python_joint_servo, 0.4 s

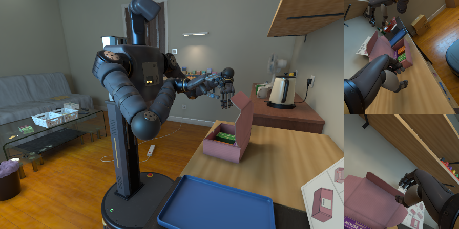R joints 56 21 -83 135 -36 -101 70, 476 -3 1014, 85 6 -53, 53 6 85, 29, tips 15 25 124, 21 68 126, 4 68 125, -13 69 122, -28 71 109. L joints 15 45 3 113 91 -93 -53, 435 264 882, 12 -15 -98, -17 97 -17, 28, tips 15 -25 124, 21 -69 125, 4 -68 125, -12 -69 121, -27 -71 109. Torso joints 619. Base. Camera 674 -743 1154, -48 82 -31, 86 50 -1
right.servo_j([0.976, 0.367, -1.451, 2.359, -0.632, -1.762, 1.221])
right.gripper.move(0.029)
right.move_thumb(0.015, 0.025, 0.124)
right.move_index(0.021, 0.068, 0.126)
right.move_middle(0.004, 0.068, 0.125)
right.move_ring(-0.013, 0.069, 0.122)
right.move_little(-0.028, 0.071, 0.109)
left.servo_j([0.259, 0.783, 0.059, 1.974, 1.586, -1.615, -0.919])
left.gripper.move(0.028)
left.move_thumb(0.015, -0.025, 0.124)
left.move_index(0.021, -0.069, 0.125)
left.move_middle(0.004, -0.068, 0.125)
left.move_ring(-0.012, -0.069, 0.121)
left.move_little(-0.027, -0.071, 0.109)
torso.move(0.619)
base.move(0.000, 0.000, 0.000)

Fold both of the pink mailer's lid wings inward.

right.servo_j([0.992, 0.326, -1.474, 2.341, -0.625, -1.759, 1.228])
right.move_thumb(0.015, 0.024, 0.124)
right.move_index(0.021, 0.069, 0.125)
right.move_ring(-0.012, 0.070, 0.121)
left.servo_j([0.160, 0.808, 0.158, 2.013, 1.606, -1.606, -0.920])
left.move_ring(-0.012, -0.068, 0.121)
base.move(0.005, 0.000, -0.019)
